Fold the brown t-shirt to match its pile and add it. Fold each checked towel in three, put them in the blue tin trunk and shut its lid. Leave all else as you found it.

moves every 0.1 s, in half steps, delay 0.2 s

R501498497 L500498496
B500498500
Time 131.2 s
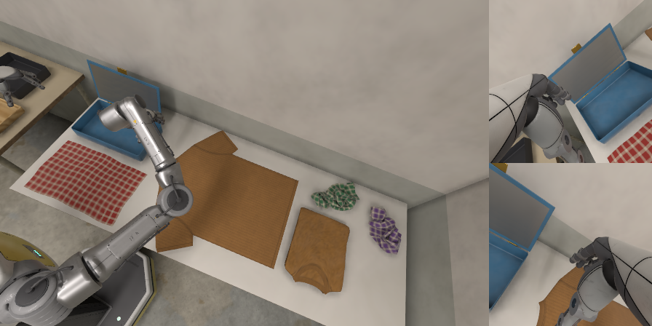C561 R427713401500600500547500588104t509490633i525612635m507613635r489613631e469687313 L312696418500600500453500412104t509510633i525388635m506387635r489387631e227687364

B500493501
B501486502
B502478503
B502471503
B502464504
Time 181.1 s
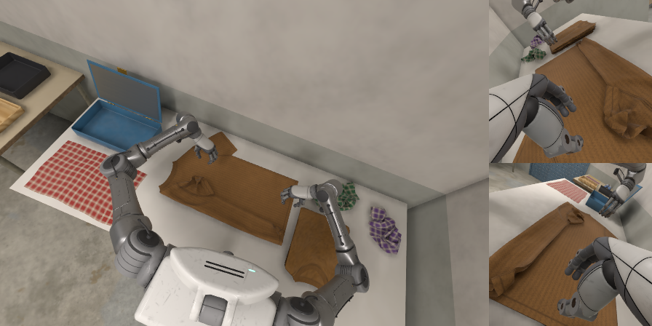C561 R593765341494599488407499536040t514524634i525580635m506581635r489578632e638733257 L485764395496599488407501536039t514475634i525420635m507419635r489421631e405716350

R480520436t501507501i500492500m500490500 L473516435t500498500i500508500m500508500
R479518434t501508500i500491500m500495500r500494500 L475514439501500497500t500497500i500505500m500505500r500505500
R477518433t501504500i500496500m500496500r500495500 L476516440t501497500i500505500m500506500r500505500
R474518432m500499500 L476520440
R472520429t500504499i500498500m500498500e491516439 L478524439t500497500
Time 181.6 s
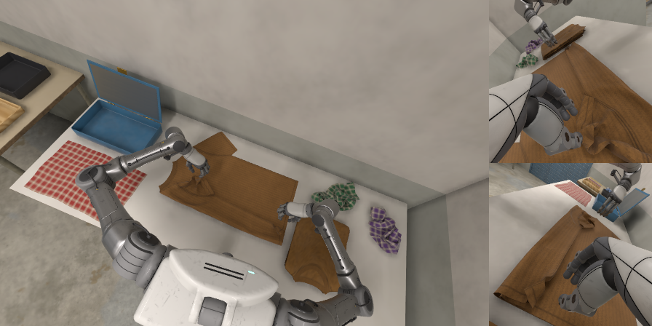C561 R589770325494600493407497536026t515530634i525572635m506571635r489572632e639738239 L478768379499600491407502536029t515472634i525428635m507427635r489427631e389717337

R474522428t500499500i500499500m500499500 L477528442t500496499i500503499m500501499
R475522434t500501500 L480530448t500501500i500501500
R479524441500500500500t500507498i500496499m500498499 L483530455t500501500
R483524455t500500501i500499500m500499500 L487530466t500496499i500503499m500502500
R489526470t500501500 L491532478t501489497i499506498m500503499
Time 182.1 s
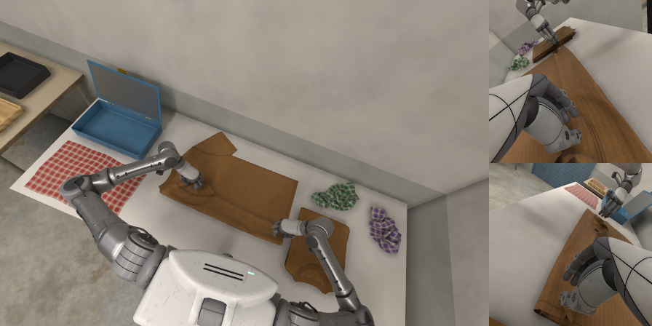C561 R581776306494600493407497536018t516533634i525568635m506568635r489567632e638741222 L471775362500600491407503536019t516467633i525432635m507431635r489431631e380717327

R495532487t500505499i499497499m500498500 L497536490t501487497i499507498m500504499
R499534498t500499500i500501500m500500501 L502536499t499505502i500497501m500498501
R502532504 L502532504t498508503i501494502
R503524505m500501500 L503524505
R504514507 L504512507
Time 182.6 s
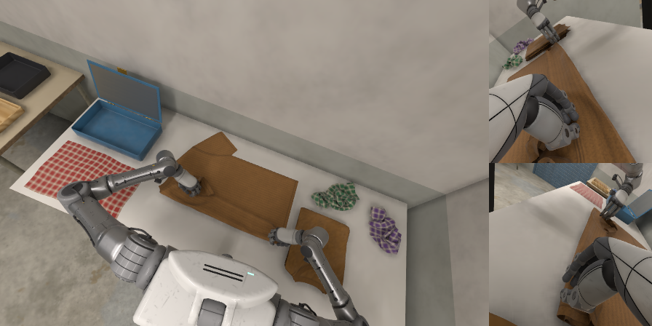C561 R579784299494600493407497536010t517539633i524564634m506566635r489567632e635743215 L470784358500600491407503536007t517459632i524437634m507434634r489431631e379720323

R506504511 L505502513
R506500512 L508498520
R508500516 L511498526
R509500518i500501500r500499500e498506519 L513498529
R510498520t500505499i500499500m500499500r500495500e498506522 L514498536
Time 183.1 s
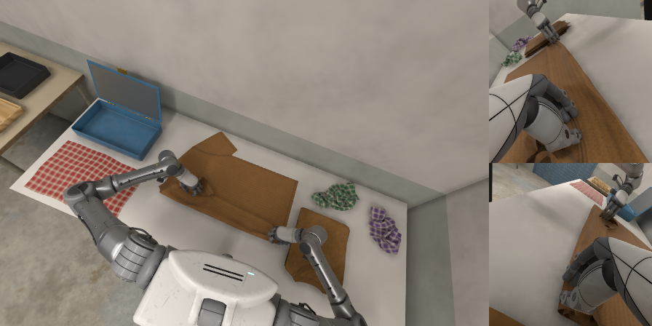C561 R580788302494600493407497536016t516535634i525567635m506567635r489567632e634744217 L471788361500600491407503536020t516467635i525432636m507431635r489431631e382723325

R511498521t501508498i500497499m500498499 L515498537
R510498524t500508498i500496499 L516498539
R513500525t500504499 L517498541
R512500523t499501500i500499500 L517498541
R512500523t499499500i500501500 L516498539
